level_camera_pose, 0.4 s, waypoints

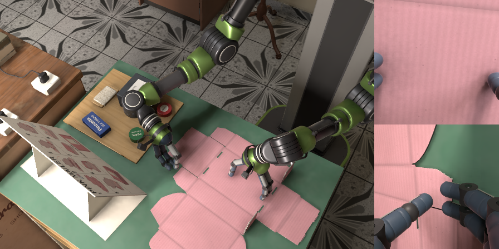R -90 1138 598, 33 79 -52, -67 58 46, 8, tips 0 -13 144, 12 12 146, -12 12 146. L 151 1170 541, -15 96 -22, -78 3 62, 110, tips 0 63 145, 12 -63 146, -12 -65 146. Base. Camera 1989, -3 83 55, 100 4 0
R478784399533579448433558546008t500500500i500500500m500500500 L538792385485596478422503562110t500500500i500500500m500500500 B500500500

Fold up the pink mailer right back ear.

R477785399533579448433558546013t500497501i500502501m500502501 L538796385485597478422502562110t500503501i500499501m500506504
